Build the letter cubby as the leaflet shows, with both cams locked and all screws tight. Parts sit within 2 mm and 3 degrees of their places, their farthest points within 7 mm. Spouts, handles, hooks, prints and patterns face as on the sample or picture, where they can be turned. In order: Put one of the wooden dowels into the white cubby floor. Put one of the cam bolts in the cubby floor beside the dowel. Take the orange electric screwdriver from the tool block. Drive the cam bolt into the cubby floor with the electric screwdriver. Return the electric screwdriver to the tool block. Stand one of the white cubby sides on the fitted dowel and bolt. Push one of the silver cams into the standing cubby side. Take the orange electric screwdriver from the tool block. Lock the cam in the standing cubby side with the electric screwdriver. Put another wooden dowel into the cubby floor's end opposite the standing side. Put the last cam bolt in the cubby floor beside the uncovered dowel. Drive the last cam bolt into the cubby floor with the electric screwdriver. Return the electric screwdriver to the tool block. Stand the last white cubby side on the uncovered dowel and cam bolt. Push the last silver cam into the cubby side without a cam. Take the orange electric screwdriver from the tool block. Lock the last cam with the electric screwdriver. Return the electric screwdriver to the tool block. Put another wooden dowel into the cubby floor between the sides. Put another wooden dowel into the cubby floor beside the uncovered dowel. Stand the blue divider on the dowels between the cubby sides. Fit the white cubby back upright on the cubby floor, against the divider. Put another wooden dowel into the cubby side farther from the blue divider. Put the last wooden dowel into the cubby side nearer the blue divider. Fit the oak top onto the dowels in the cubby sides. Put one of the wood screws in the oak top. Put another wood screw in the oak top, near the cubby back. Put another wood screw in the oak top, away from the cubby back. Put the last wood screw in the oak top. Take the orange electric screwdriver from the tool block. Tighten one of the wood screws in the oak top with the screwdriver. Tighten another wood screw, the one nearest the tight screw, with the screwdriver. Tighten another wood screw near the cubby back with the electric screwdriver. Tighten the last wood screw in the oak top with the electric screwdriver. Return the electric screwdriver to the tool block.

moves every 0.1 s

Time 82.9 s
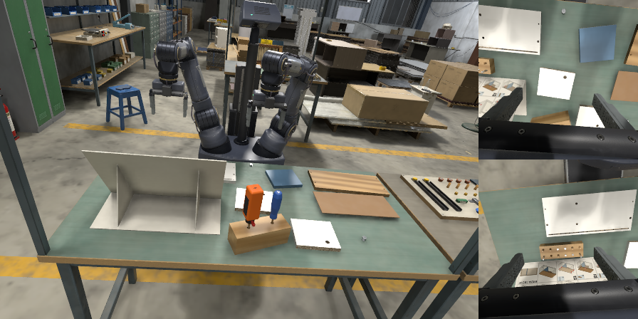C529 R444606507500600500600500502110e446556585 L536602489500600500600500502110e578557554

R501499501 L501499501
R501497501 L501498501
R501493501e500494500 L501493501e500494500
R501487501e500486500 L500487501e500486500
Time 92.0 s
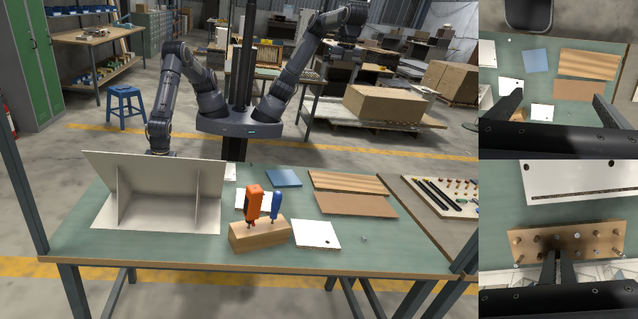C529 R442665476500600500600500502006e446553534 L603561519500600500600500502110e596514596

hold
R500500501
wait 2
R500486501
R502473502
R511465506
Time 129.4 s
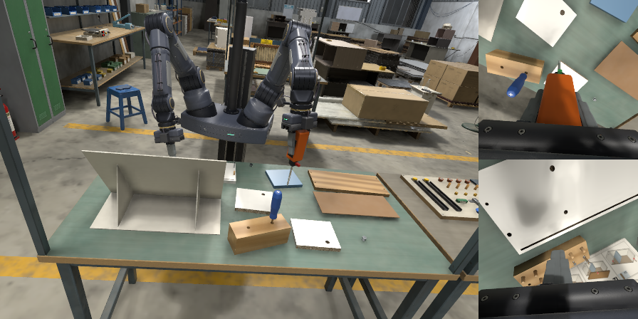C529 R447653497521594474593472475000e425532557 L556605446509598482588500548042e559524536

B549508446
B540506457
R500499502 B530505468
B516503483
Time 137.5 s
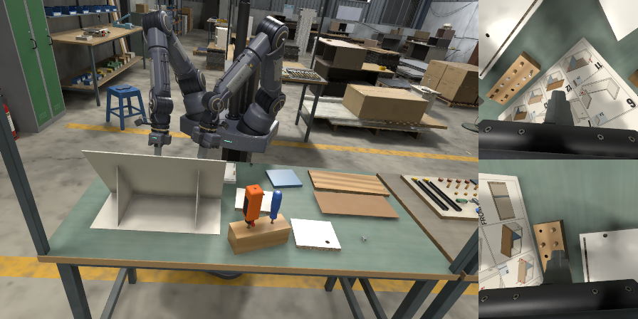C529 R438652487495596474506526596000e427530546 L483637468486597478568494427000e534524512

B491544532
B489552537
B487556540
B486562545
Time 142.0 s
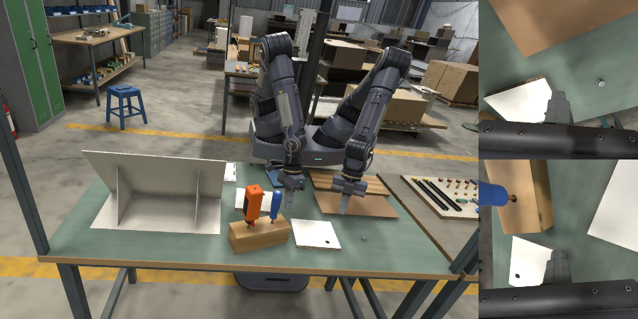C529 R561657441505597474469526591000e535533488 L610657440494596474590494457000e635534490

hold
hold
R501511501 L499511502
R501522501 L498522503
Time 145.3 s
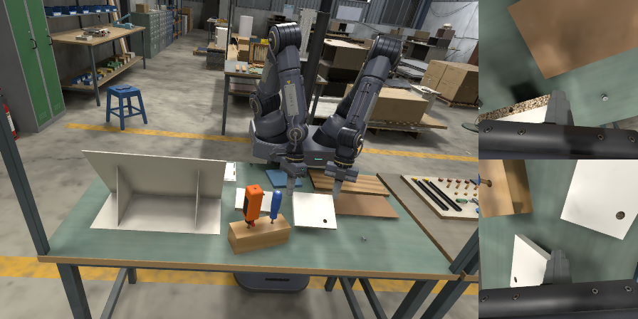C529 R564652456503597477469523592000e542525496 L607652455497598478591494459000e629526500

R505485494508499498500 L494486493508501502500
R505486488512499498500 L494487488511501502500
R505488483515499497500 L494488483515501501500
R505489481518499497500 L494489481518501501500
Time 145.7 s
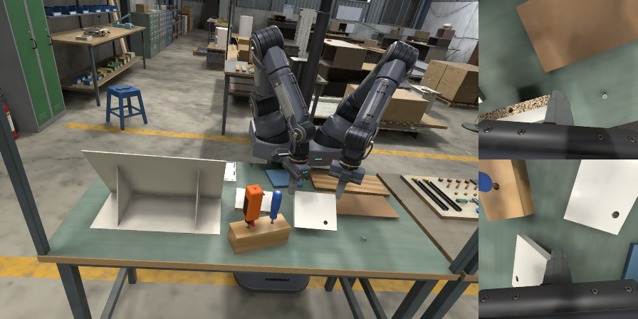C529 R564647449503600500469501595000e526532490 L607647448497600501591503458000e642532491

R505492482519499497500 L494492482519501502500
R506493483518499497500 L494494483518501502500
R505494483517500497500 L494495484518500501500
R505495484516500497500 L494495485517500501500
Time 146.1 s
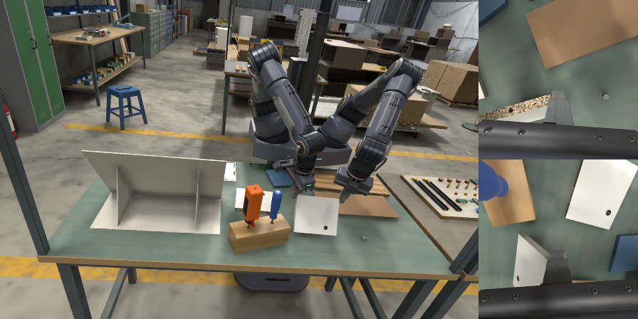C529 R564645442503597523470479593000e526541482 L607645441497597525591513461000e643541483

R506496487515499497500 L494496487514500502500
R506497489512499497500 L494497490511500502500
R506497492508500497500 L494498493508501502500
R505498495505500497500 L494499496506501502500
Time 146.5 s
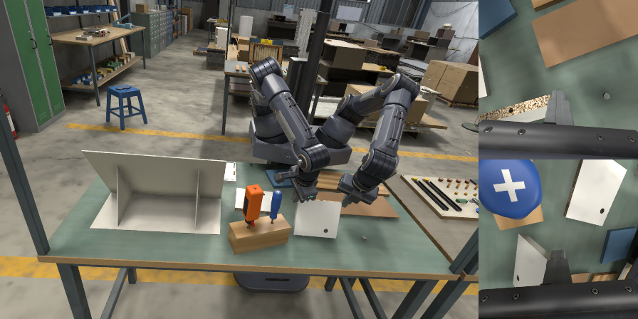C529 R564645437504592539469464588000e528551474 L607645437497592539591519462000e640552475

R506498499503500498500
R506498501501500498500
hold
hold
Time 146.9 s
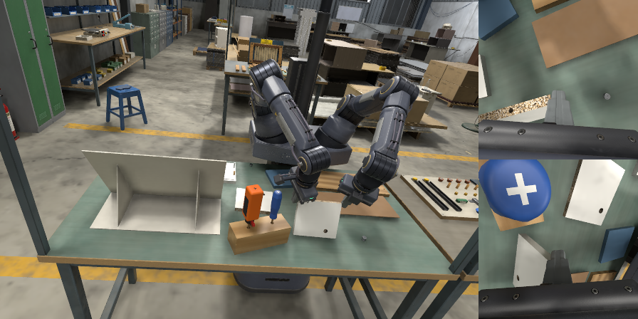C529 R564645437504591540469463588000e529552473 L607645436497591541591519463000e640554474

R506495501 L494495501
R506492500501500498500 L494493501501500502500
R506493501506500497500 L495493502507500502500
R506495501512500497500 L495496502513500502500
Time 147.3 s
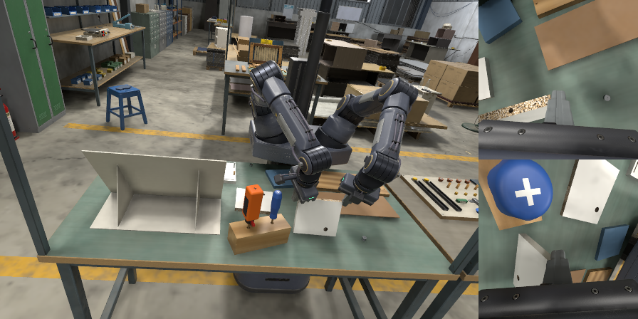C529 R564643437504589546469457585000e529553473 L607643436497588547591522464000e639555474

R506497501516500497500 L495498501516499502500
R506498501516500497500 L494498501515499502500
R506498502515500497500 L495498503515500501500
R506498502513500497500 L494498503513500501500
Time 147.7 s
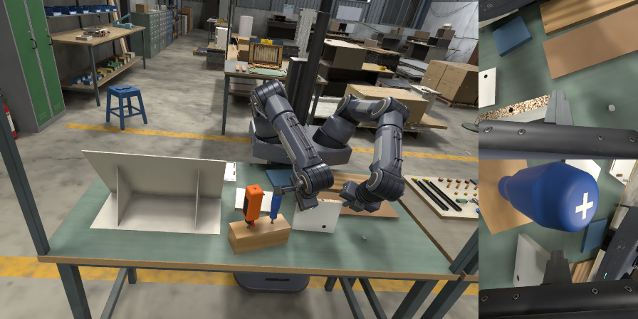C529 R564643437504576565469440573000e534565467 L607643436498576565591528470000e635570468

R506499502 L495500503508500502500
R506501502503501498500 L495502502
R506501502 L495502503
R506502501 L495502503
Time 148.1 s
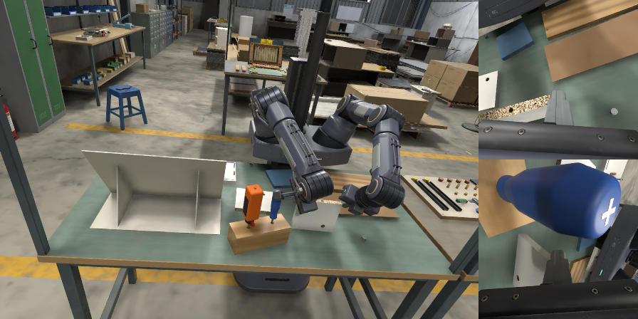C529 R564644437504573568470436570000e535570465 L607644436497573568591530471000e633576467

L495501502
R506500501
L495501502
hold
hold
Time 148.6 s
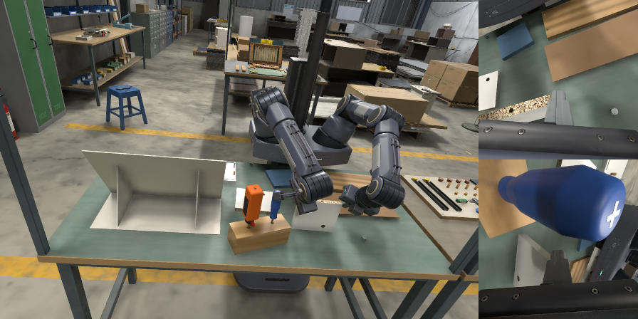C529 R564644437504573568469436570000e536571465 L607644436497573569591530472000e633577466

R503499502 L498501502
R500499502 L502500502
R496498502 L506500502
R492497502 L511498502
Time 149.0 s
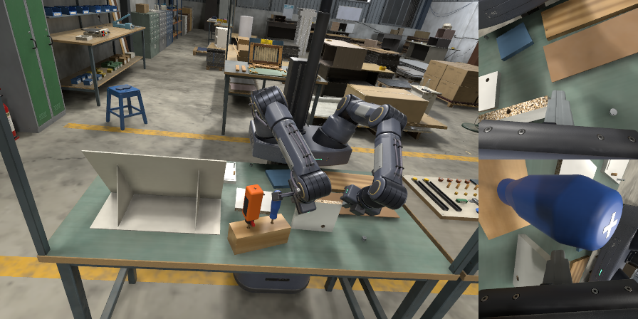C529 R563644437506573568469436570000e534571465 L609644436496573569591532472000e634576467

R490492501 L512488501
R490486501499500500500 L511479501499500500500
R493479502497501501500 L514475502492500500500
R498476502493502502540 L519478504485500499500
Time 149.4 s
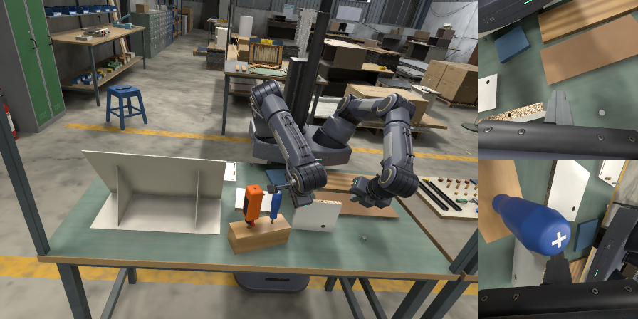C529 R559638437506575566470438573000e531566467 L614636436496578563591529469000e639567469

R509479501487504505540 L526486507478500499500
R518486500482506507540 L531495509475500499500
R525491499478508507540 L535501510473500499500e535448539
R529495499476509507540 L536504510471500499500
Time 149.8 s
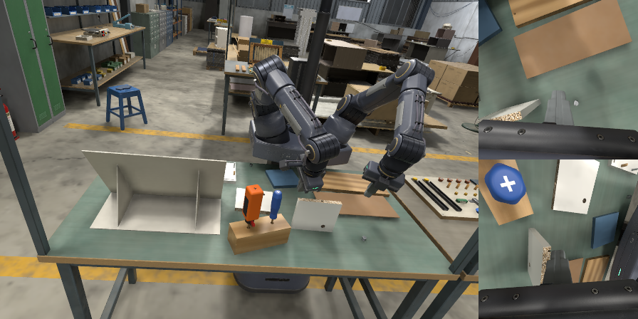C529 R568632437504591541483460590000e531549475 L628635440498596529591513461000e653541484

R530497499475510506540 L533503510473500499500
R531498498475511506539 L529502509476500499500
R528499498477510504500 L518501506485500500500
R523499498481507503500 L507501502494500500500
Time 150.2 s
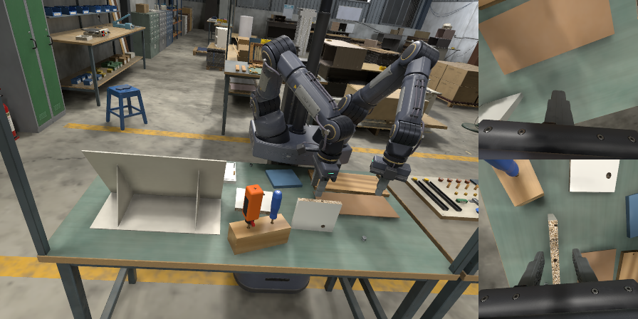C529 R580632436500600507499493600044e537536485 L638636443500600500591501460000e661528500

R514499498488505501500
R506499500495502500500
hold
hold
hold
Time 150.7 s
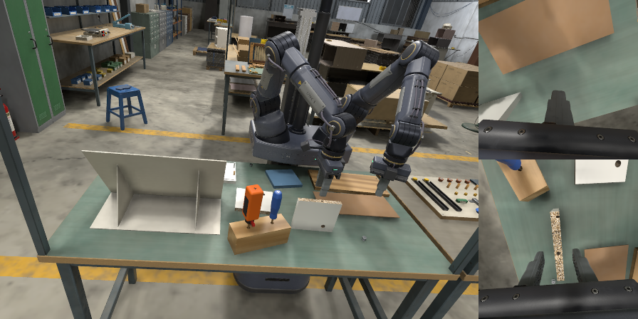C529 R583632436500600500502500600044e539533488 L638636443500600500591500460000e661528500

hold
R503513500
R507528500
R506535500
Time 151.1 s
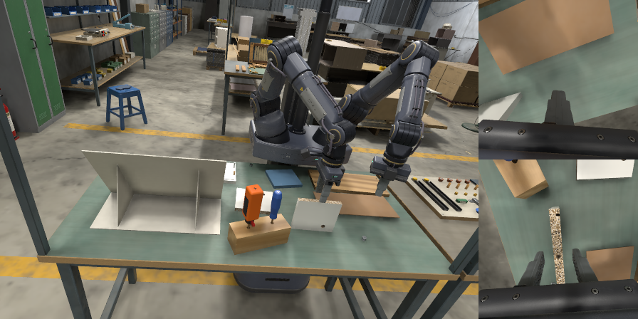C529 R585640435500600500501500600044e542535485 L638636443500600500591500460000e661528500

R504538500500501500500
R501540501
R500540501
R499533501
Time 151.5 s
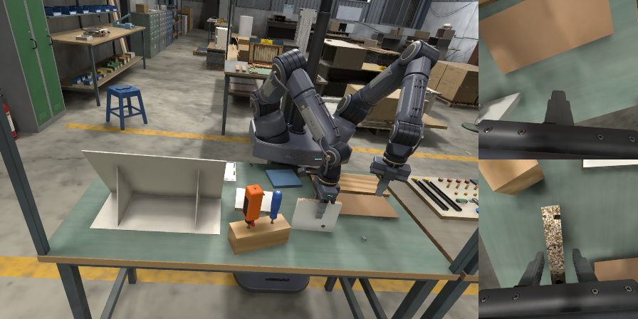C529 R586657436500600500502500600044e546544478 L638636443500600500591500460000e661528500

R500524501
R500516501
R499511500
R499505501
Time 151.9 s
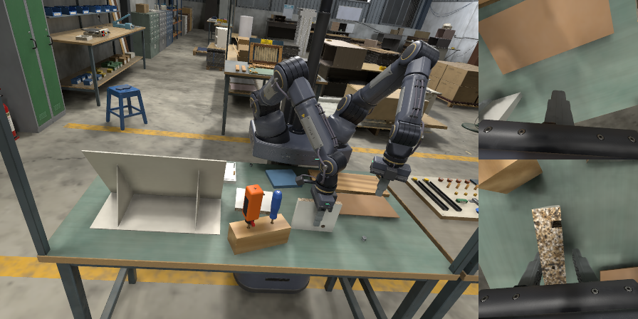C529 R586663435500600500502500600044e548548475 L638636443500600500591500460000e661528500

L499499501
R500502501500500500460
R500502501500500500460
R500502502500500500460
hold
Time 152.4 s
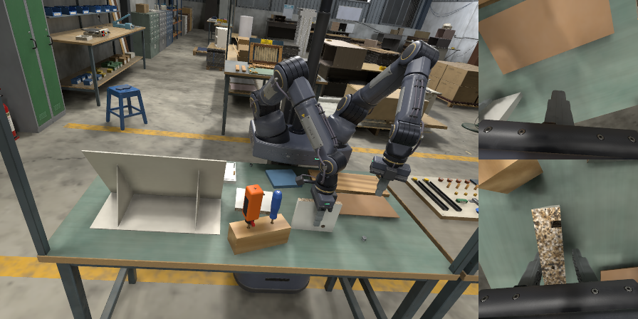C529 R586663435500600499502501600043e548548475 L638636443500600500591500460000e661528500

hold
R500502502501499500472
hold
R499502501500500500500
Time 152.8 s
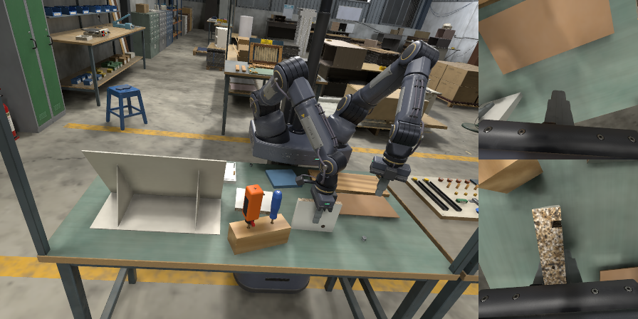C529 R586663435500600500502500600016e548548475 L638636443500600500591500460000e661528500

hold
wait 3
R499492501
R499481501500499500500
R500474501500493500500
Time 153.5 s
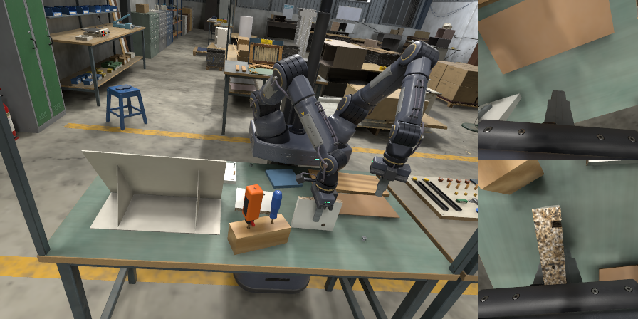C529 R585660435500600500502500600016e547546476 L638636443500600500591500460000e661528500

R498472502500485500500
R495470504500478500500
R491470507500474500500
R485472510500471500500
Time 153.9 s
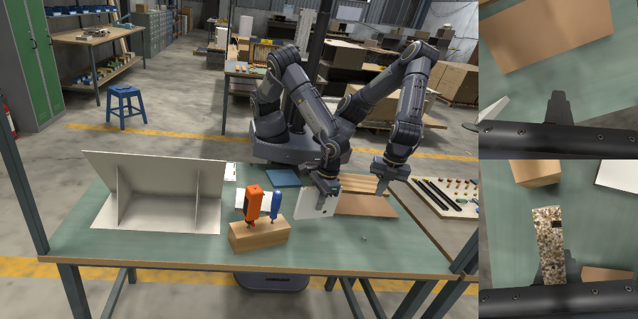C529 R583646437500600500467500594016e537539482 L638636443500600500591500460000e661528500

R481477513500471500500
R477481515500470500500
R476486517500471500500
R474491518500471500500
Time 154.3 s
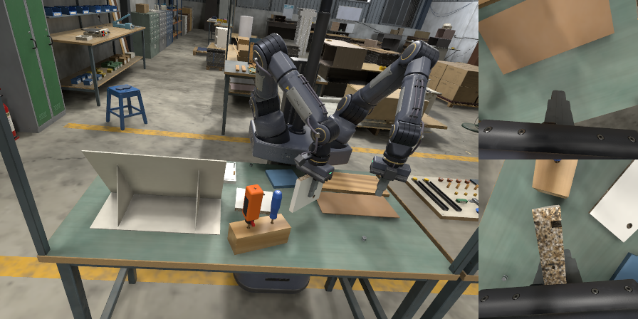C529 R574640442500600500433500574016e528535487 L638636443500600500591500460000e661528500

R473494518500471500500
R473496518500471500500
R473498519500471500500
R473499519500471500500
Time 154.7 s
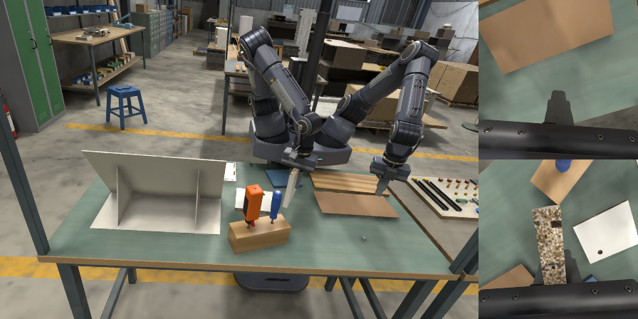C529 R560638451500600499406501533016e515531496 L638636443500600500591500460000e661528500

R473500519501472501500
R476500516501475501500
R482500513500479500500
R490499508500488500500
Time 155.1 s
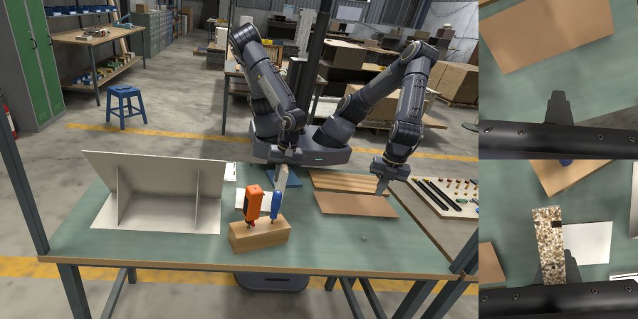C529 R551639457500600500400500499016e509530501 L638636443500600500591500460000e661528500

R496499504500496500500
hold
hold
R501499501500500500500 B499500500
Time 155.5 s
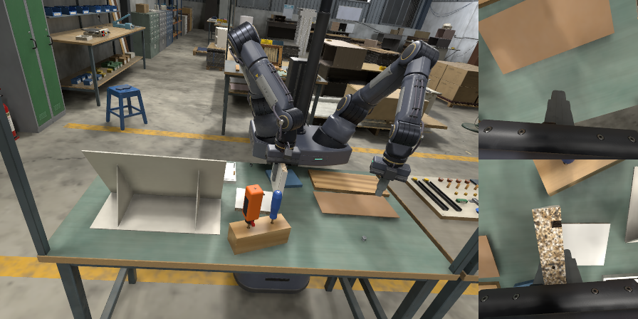C529 R550639457500600500400500498016e509530501 L638636443500600500591500460000e661528500

B494497500
B484493500
B472487500
B461483499
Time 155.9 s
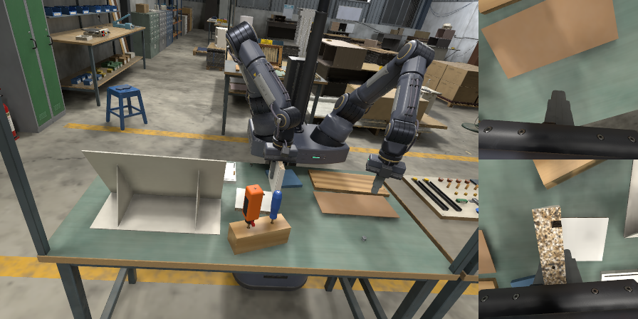C529 R548639463500600500400500498016e506530507 L635636449500600500591500460000e658528506

B452479499
B447477499
B443475499
B442474499
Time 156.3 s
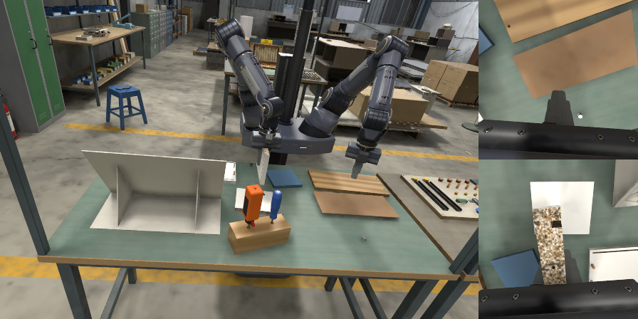C529 R537639485500600500400500498016e495530529 L624636471500600500591500459000e647528528

B443474499
B447476499
R500499500 B454480499
B463484500
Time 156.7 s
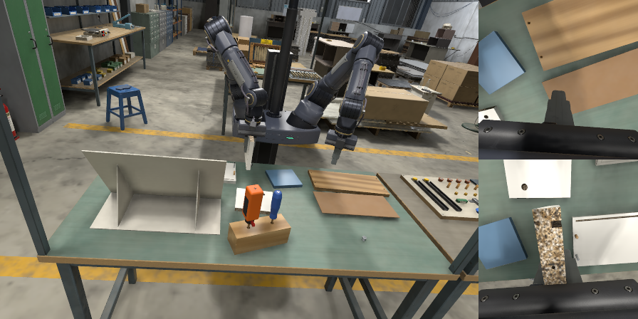C529 R525639509500600500400500498016e484530552 L612636495500600500591500459000e636528551

B474488500
B485493500
hold
hold
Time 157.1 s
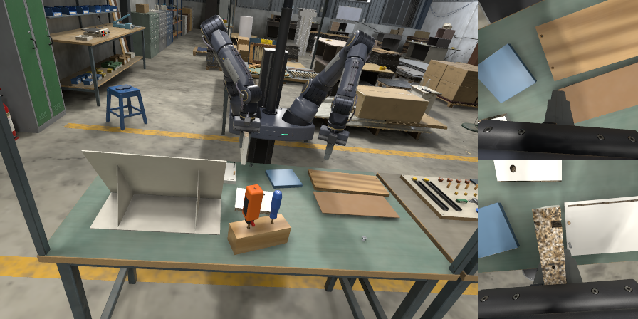C529 R522639516500600500400500498016e480530560 L609636502500600500591500459000e632528558

hold
hold
hold
R499508501
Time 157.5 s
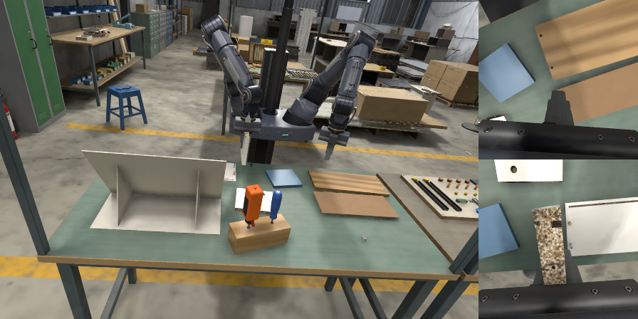C529 R522639516500600500400500498016e480530560 L609636502500600500591500459000e633528558

R498519500
R498523500
R498519500
R499510501
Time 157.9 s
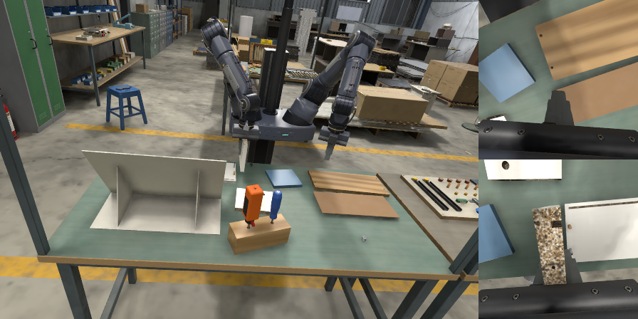C529 R521648515500600500400500498016e481534554 L609636501500600500591500459000e633528558

R500502502
hold
hold
R489501500500501500500
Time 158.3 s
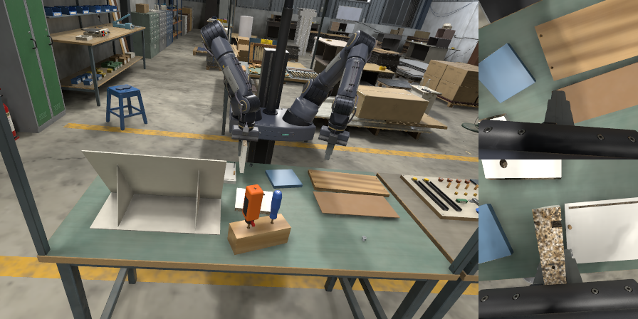C529 R521649516500600500400500498016e481535554 L609636502500600500591500459000e633528558

R480503500
R482506500
R490508501499500500500
R496509501
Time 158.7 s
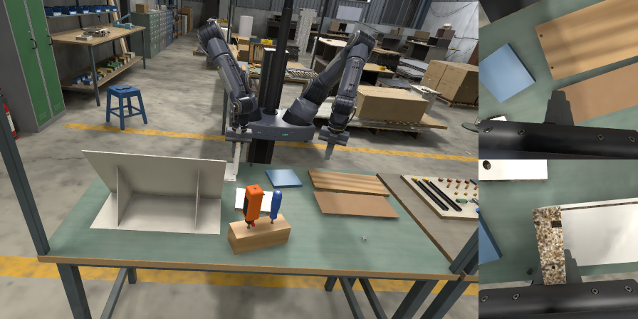C529 R514652515500600500400500499016e478536555 L609636502500600500591500459000e633528558

R499508501
R501508501
R501508501
hold
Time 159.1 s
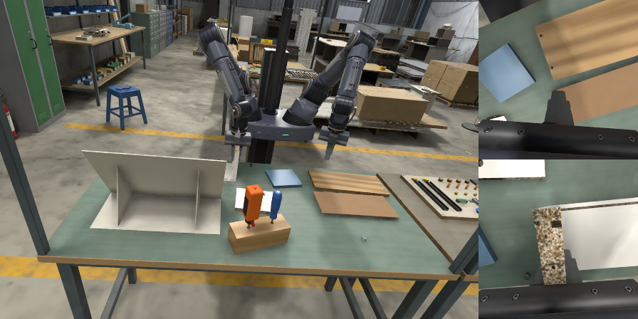C529 R514656515500600500400500499016e478538552 L609636502500600500591500459000e633528558

R500501501
hold
hold
R501506501
R501511501
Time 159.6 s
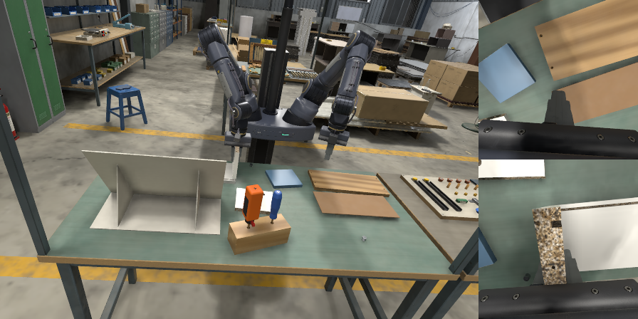C529 R514657515500600499400500499016e478538552 L609636502500600500591500459000e633528558

R500515500
R500517500
R500519500
R500522500
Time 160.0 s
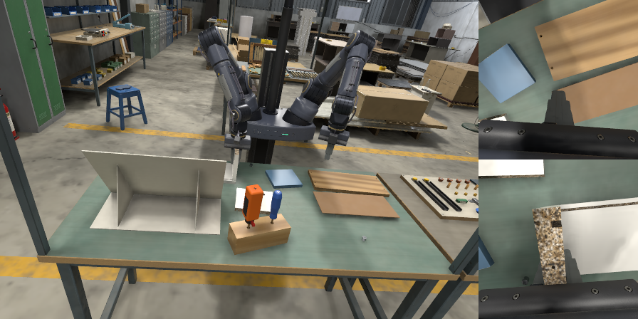C529 R514659515500600499400500499016e479540550 L609636502500600500591500459000e632528558

R500520501
R500500499
hold
hold
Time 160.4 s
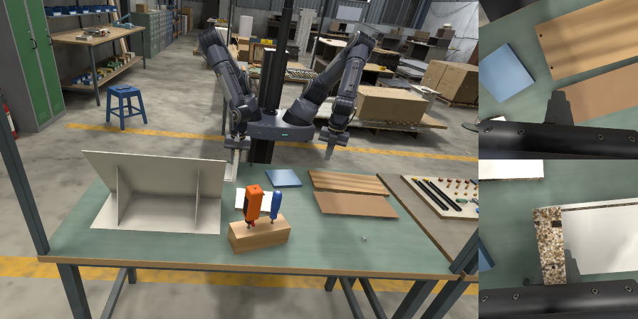C529 R514659514500600499400500500016e479540550 L609636501500600500591500459000e633528558

hold
hold
R500499502
hold
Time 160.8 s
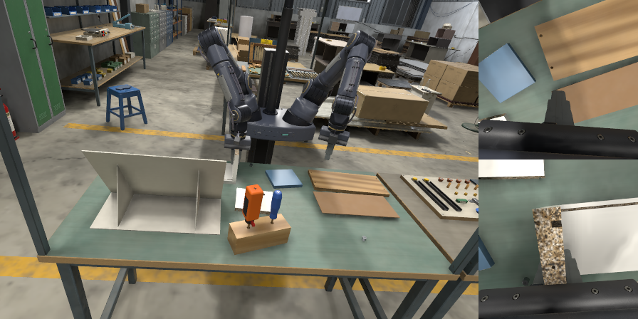C529 R514659515500600499400500499016e479540550 L609636502500600500591500459000e633528558

R500499503
R500499504501499500500
hold
R500500505500498500500
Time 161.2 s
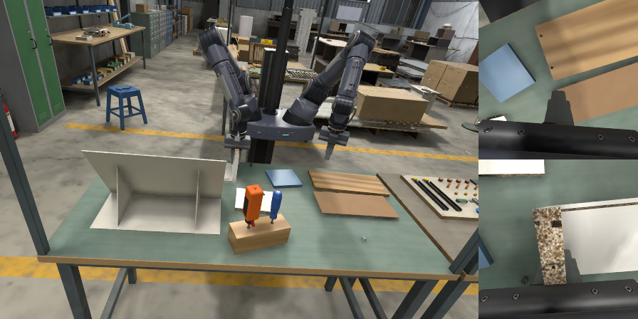C529 R514659515500600499400500498016e478540550 L609636502500600500591500459000e633528558

R500499510501495500500
R500499515501493500500
R500499516501492500500
R499499516501491500500
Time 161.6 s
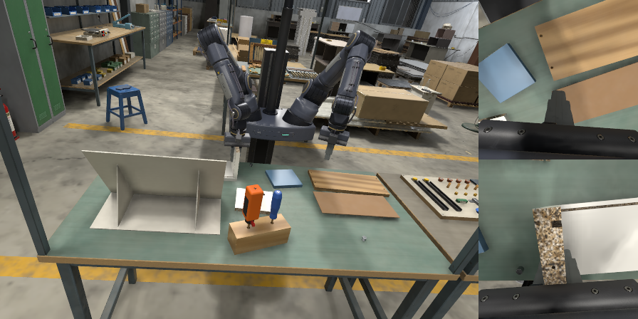C529 R514659521500600500401500489016e478538552 L609636502500600500591500459000e633528558

R499499516501491500500
R500499512502493500500
hold
R501500503501498500500
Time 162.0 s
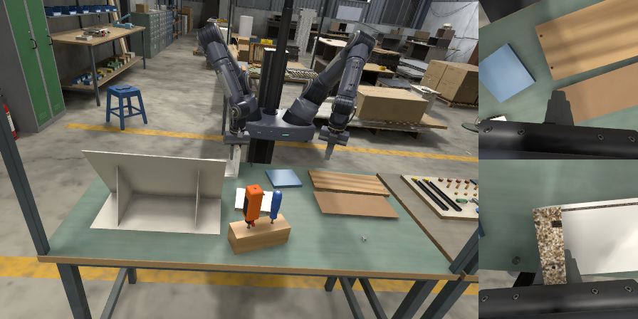C529 R513659525500600500402500482016e477537554 L609636502500600500591500459000e633528558

hold
hold
R500499501501499500524 L485502508504496501526
R500497501 L468505516509493501500
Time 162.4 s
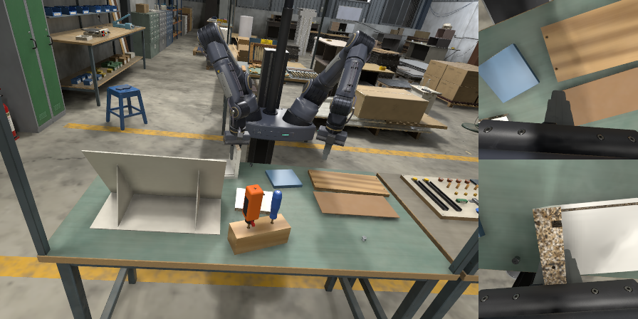C529 R513659525500600500402500481016e477537554 L605637503499600504593503463000e632528557

R500484501501500500500 L455510523513490501500
R500468501 L449515526516488501500
R500459501 L447520527517487501500
R500456501 L448522526517488500500
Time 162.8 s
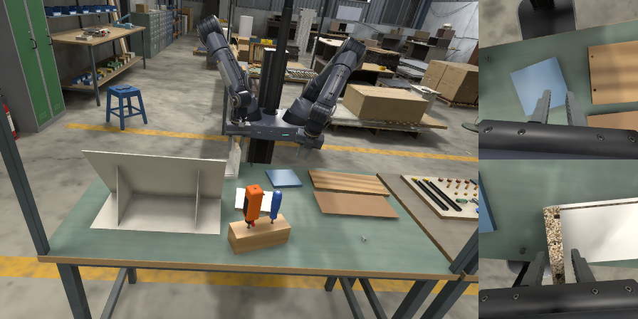C529 R513645525500600500402500481040e476531562 L583644514495596527598510481026e621534548

R500459501500505500500 L449523526517488499500
R498464501500511500500 L448524526517488498500
R491476499500520500500 L450522525516488498500
R485485496500527500500 L448521525517489497500
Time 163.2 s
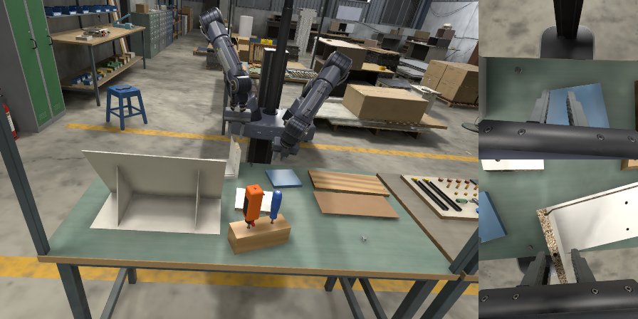C529 R509632524500600500400500509040e477523575 L557655525491585552600509504026e602552535

R482492496500530500500 L449519525517489496500
R480495496500530500500 L449516525516490496500
R479498496500530500500 L456509522514492497500
R480499495500530501500 L466504517511494497500
